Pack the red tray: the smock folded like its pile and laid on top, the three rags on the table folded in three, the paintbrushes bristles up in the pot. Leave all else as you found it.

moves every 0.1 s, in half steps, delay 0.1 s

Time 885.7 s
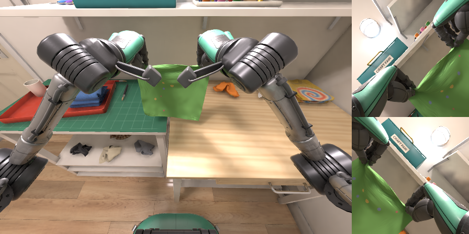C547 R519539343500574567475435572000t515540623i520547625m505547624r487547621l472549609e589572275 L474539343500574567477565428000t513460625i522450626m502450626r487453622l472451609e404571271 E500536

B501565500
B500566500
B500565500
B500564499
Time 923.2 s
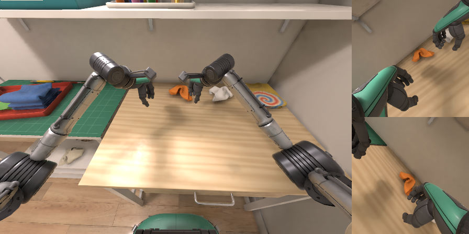C547 R520586361500600505476495597037t515521625i521573626m504573626r487573622l472575609e579574279 L469579348513599504482506402036t515478624i521428625m504428625r487428622l473425609e407575270 E500536

R499522560494506500500i500502500 L451488490489492475500
R499524554496504500500 L453488490489494473500
R498526548498502500500t500499500 L451490490491494472500
R498528544500502500500 L454492492493494472500
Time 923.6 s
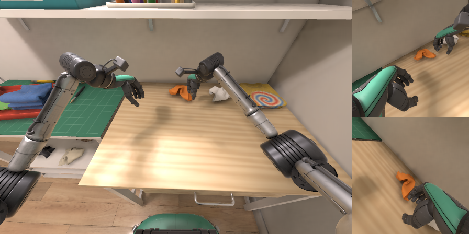C547 R519591375500600500480500598041t515519625i521575626m504575626r487575622l472577609e570569286 L459576344535594497488501401036t515479624i521427625m504428625r487427622l473425609e400577261 E500536

R498530540 L456492492495494472500
R498532532 L460492492495496472500
R499530528 L462494494497496474500
R499528520 L470498498497496478500
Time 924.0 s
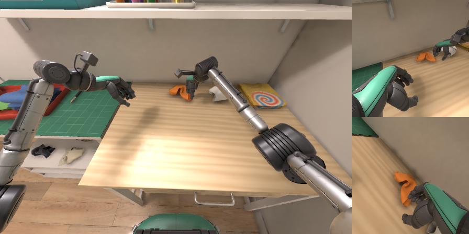C547 R518597382500600499481501598041t515519625i521575626m504575626r487575622l472577609e566568287 L452574343551586496492500400036t515479624i521427625m504428625r487427622l473425609e397579255 E500536

R499528510 L476500499497498482500
R498530502 L480500499497500482500
R500528500 L482500499497500484500
R502526500 L482502501497500484500
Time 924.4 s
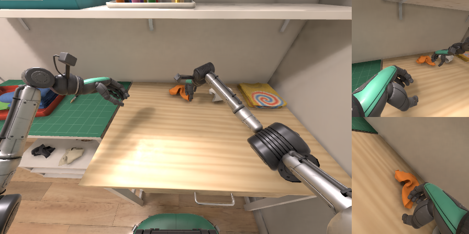C547 R518604385500600500481500598042t515519625i521575626m504575626r487575622l472577609e563568287 L446574342563577496494500400036t515479624i521427625m504428625r487427622l473425609e397582250 E500536

R502526500 L484502501499500486500
R500518500 L490502501500500492500
hold
L500498500
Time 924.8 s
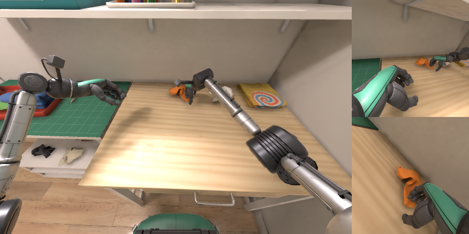C547 R518609385500600500481500598042t515519625i521575626m504575626r487575622l472577609e563569287 L443574342570571496494500400036t515479624i521427625m504428625r487427622l473425609e398584248 E500536

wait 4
L502498500
hold
hold
L502500498
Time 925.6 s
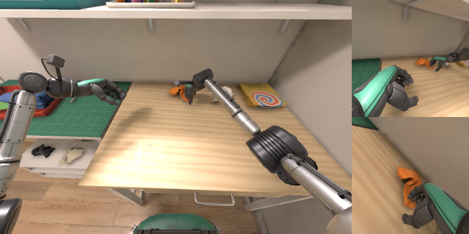C547 R518609385500600500481500598042t515519625i521575626m504575626r487575622l472577609e563569287 L443574342570571496494500400036t515479624i521427625m504428625r487427622l473425609e398583248 E500536

hold
R500502500502500500500
R500504504508500500500
R498508506514500499500
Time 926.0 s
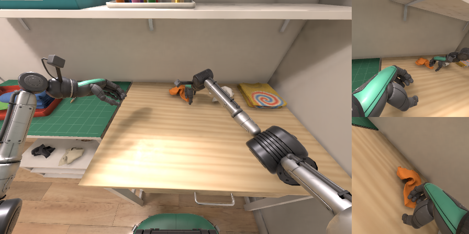C547 R518609385500600501481499598042t515519625i521575626m504575626r487575622l472577609e563570287 L444574342570571496494500400036t515479624i521427625m504428625r487427622l473425609e398584248 E500536

R498508506516500499500
R498508502512500499500
hold
hold
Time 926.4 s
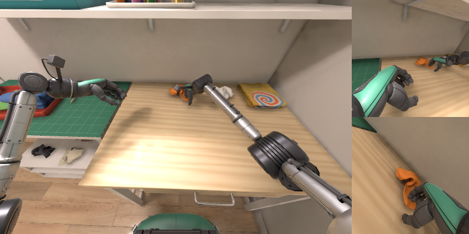C547 R517611386500599510481490598042t515519625i521575626m504575626r487575622l472577609e564573284 L444574342570571496494500400036t515479624i521427625m504428625r487427622l473425609e398584248 E500536

hold
Rt500506500i500494500m500494500r500495500l500496500
hold
Ri500494500m500494500r500495500l500496500
Rt500505500i500494500m500494500r500495500l500495500
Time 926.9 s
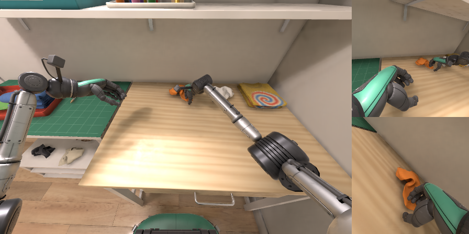C547 R517611386500599511481490598030t515524625i521569626m504569626r487570622l472573609e564573284 L444574342570571496494500400036t515479624i521427625m504428625r487427622l473425609e398584248 E500536

Rt500504500i500494500m500494500r500495500l500495500
Rt500505500i500493500m500494500r500495500l500495500
Rt500505500i500493500m500494500r500495500l500495500
Rt500505500i500493500m500494500r500495500l500494500
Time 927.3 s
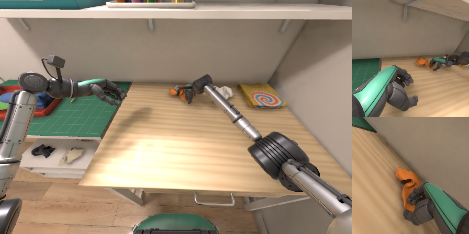C547 R517611386500599511481490598017t515529625i521561626m504562626r487564622l472567609e564573284 L444574342570571496494500400036t515479624i521427625m504428625r487427622l473425609e398584248 E500536

Rt500505500i500493500m500494500r500495500l501494500
Rt500505500i500493500m500494500r500495500l501494500
Rt500505500i500493500m500494500r500495500l500494500
Rt500505500i500492499m500494500r500495500l500494500
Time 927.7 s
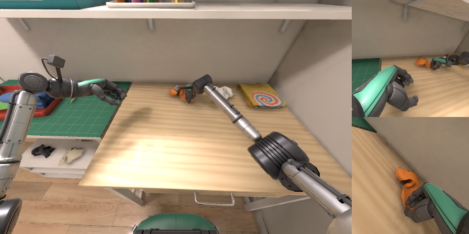C547 R517611386500599511481490598005t515535625i521554626m504555626r487559622l473560609e564573284 L444574342570571496494500400036t515479624i521427625m504428625r487427622l473425609e398584248 E500536

Rt500506500i500493498m500494499r500494500l500494500
Rt500506499m500494499r500494500l500494500
Rt500507499r500494500l500494500
Rt500507499r500494500l500495500
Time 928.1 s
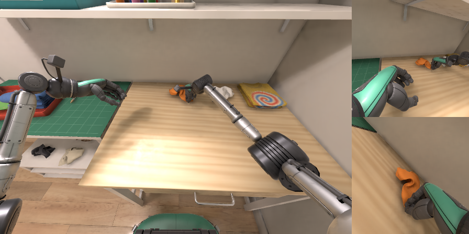C547 R517611386500599511481490598000t515539625i522549625m504547625r487551622l472552610e564573284 L444574342570571496494500400036t515479624i521427625m504428625r487427622l473425609e398584248 E500536

hold
Rt500507499
Rt502513495i499492497m500496498
Rt503524489i498486494m501493496
Rt505533483i497481491m501491495
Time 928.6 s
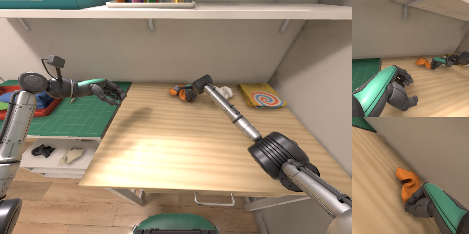C547 R517611386500599511481490598000t514543624i523549625m504547625r487547622l472549610e564573284 L444574342570571496494500400036t515479624i521427625m504428625r487427622l473425609e398584248 E500536

hold
Rt505529485
hold
Rt506526486
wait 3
R498484492504500500500
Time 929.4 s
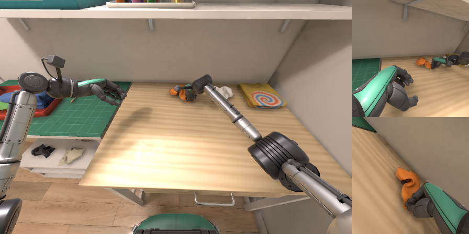C547 R517611386500599511481490598000t513547623i522549625m502546625r487547622l472549610e564573284 L444574342570571496494500400036t515479624i521427625m504428625r487427622l473425609e398584248 E500536

R495470482508500500500
R495464478508500500500
R495466478508500500500e523506489
R495466478510500499500
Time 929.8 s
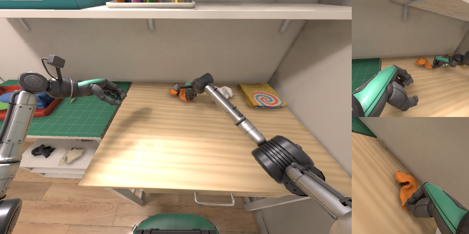C547 R516605383500599516481485597000t513547623i522549625m502546625r487547622l472549610e567575282 L444574342570571496494500400036t515479624i521427625m504428625r487427622l473425609e398584248 E500536

R495466478510500499500
R495464478508500498500t502496501i499501500m502504500r500504500l500504500
R495468480508500498500t501495501i500502501m501505501
R497480488
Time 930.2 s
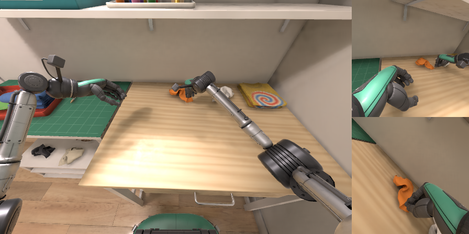C547 R516597379501597523481477595000t514544624i522552626m504549625r487549622l472551610e572576280 L444574342570571496494500400036t515479624i521427625m504428625r487427622l473425609e398584248 E500536

Rt500500499i500498499m500501500
Rt500502499
Rt501503499i500498499
hold
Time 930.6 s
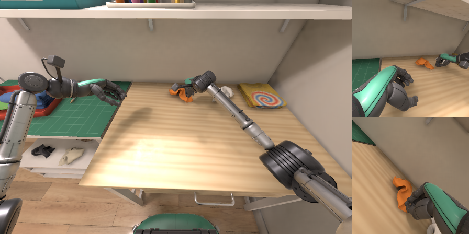C547 R516596378501597524481477595000t514543623i522552626m504550625r487550622l472553610e573577280 L444574342570571496494500400036t515479624i521427625m504428625r487427622l473425609e398584248 E500536

R503504510496498500500t501499500i500501500m500502500r500503500l500503500
R505510522490496501500t500497500i500502500m500503500
R508512530486496501500t500489500i500508500m500507500r500510500l500508500
R510514530486496501500t500494501i501504500m500504500r500504500l500503500
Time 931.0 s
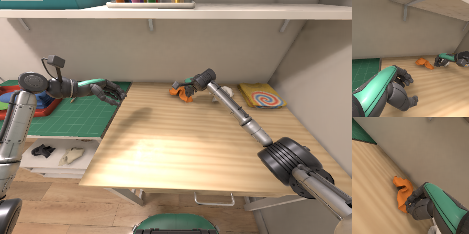C547 R516598381500598519479481596000t514542623i522553626m504553625r487553622l472555610e571575281 L444574342570571496494500400036t515479624i521427625m504428625r487427622l473425609e398584248 E500536

R507512528488494501500t500491501i500508500m500507500r500507500l500506500
R509512528488494501500t501497500i499503500m500504500r500503500
R507512528488496501500t501492500i499508500m500509500r500508500l501507500
R507514526488496501500t501489500i499511500m500512500r501509500l500508500
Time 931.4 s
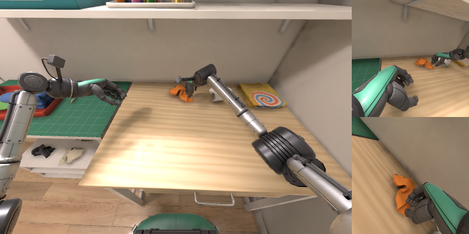C547 R518601387500600509475491596013t514533624i522561626m504560625r487561622l472562610e566570286 L444574342570571496494500400036t515479624i521427625m504428625r487427622l473425609e398584248 E500536

R505508516t501485501i499514500m501513500r500513500l500514500
Rm500511500r500510500l500513500
Rt500494500m500506500r500507500
Ri500502500
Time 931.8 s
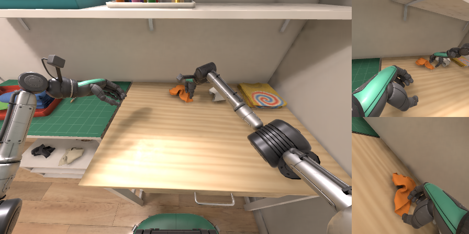C547 R518602389500600505474495596043t515518625i521575626m504576625r487575622l472578610e563566289 L444574342570571496494500400036t515479624i521427625m504428625r487427622l473425609e398584248 E500536

R500500500
R500502500
R500512500
R500524500
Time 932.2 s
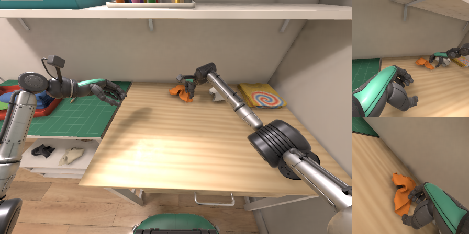C547 R518603390500600505474495596044t515518624i521576626m504576625r488576622l473579610e563566288 L444574342570571496494500400036t515479624i521427625m504428625r487427622l473425609e398584248 E500536

R500532500
R500530500
R500524498
R500516498
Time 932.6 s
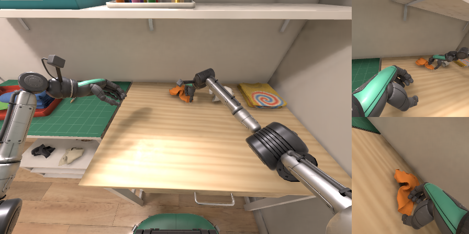C547 R518609389500600505474495596044t515518624i521576626m504576625r488576622l473579610e562568288 L444574342570571496494500400036t515479624i521427625m504428625r487427622l473425609e398584248 E500536

R500514500
R500512500
R500508500
R500504500
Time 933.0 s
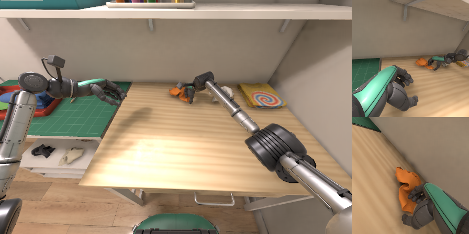C547 R518611390500600505474495596044t515517624i521576626m504576625r488576622l473579610e562568288 L444574342570571496494500400036t515479624i521427625m504428625r487427622l473425609e398584248 E500536

hold
hold
R500504500
R500506500
R500508500
hold
Rt501500501
L500500502
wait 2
Rt501505500i500495500m500496500r500496500l500498500
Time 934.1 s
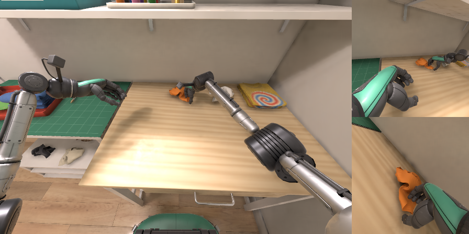C547 R518611390500600505474495596044t514517625i521576626m504576625r488576622l473579610e561568288 L444574342570571496494500400036t515479624i521427625m504428625r487427622l473425609e398584248 E500536

Rt501506500i500494500m500495500r500494500l500497500
Ri500494500m500495500
Rt501507499i500494499m500495500r500494500l500497500
Ri500494499m500495500r500494500l500497500
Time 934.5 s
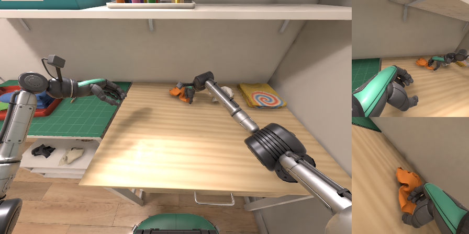C547 R518611390500600505474495596035t515519625i521569626m504570625r488570622l472576610e561568288 L444574342570571496494500400036t515479624i521427625m504428625r487427622l473425609e398584249 E500536

Rt500507499i500494500m500495500r500494500l500497500
Rm500495500r500494500l500496500
Ri500496500m500495500r500494500l500496500
Rt501505500i500495500m500495500r500494500l500496500
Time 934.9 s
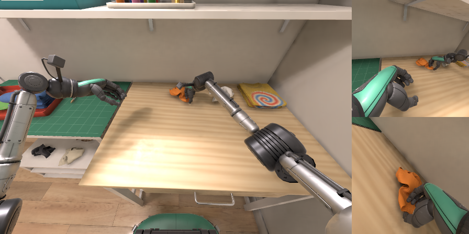C547 R518611390500600505474495596026t514523624i521564626m504565625r488563622l472572610e561568288 L444574342570571496494500400036t515479624i521427625m504428625r487427622l473425609e398584248 E500536

Ri500495500m500495500r500494500l500495500
Rt501505500i500495500m500495500r500494500l500495499
Rt500506500i500494500m500495500r500494500l500494499
Rt500506500i500494500m500495500r500494499l500494500
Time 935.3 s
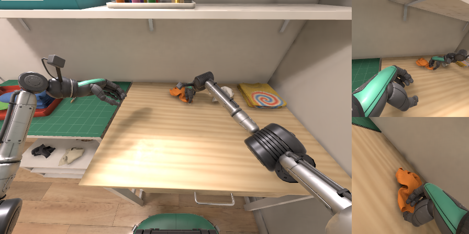C547 R518611390500600505474495596018t515526624i521558626m504559625r488555622l472565609e561568288 L444574342570571496494500400036t515479624i521427625m504428625r487427622l473425609e398584248 E500536

Rt500506500i500494500m500495500r500494499
Rt500506500i500493499m500495500r500494500l500495500
Rt500507500i500493499m500494500l500494500
Rt500508499i500494498m500494499r500498500l500494500
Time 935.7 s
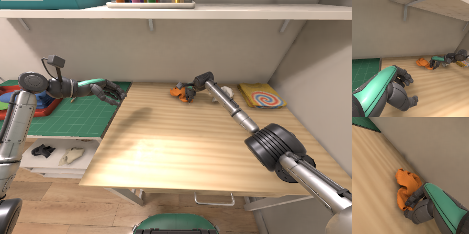C547 R518611390499600506474494596006t515531625i521550626m504553626r488547622l472558609e561568288 L444574342570571496494500400036t515479624i521427625m504428625r487427622l473425609e398584248 E500536

Rt500509499m500493499l501495500
Rt500507499m501498499l501494500
Rt502518494i499494497m501495497l500495500
Rt503530488i498488494m501491495
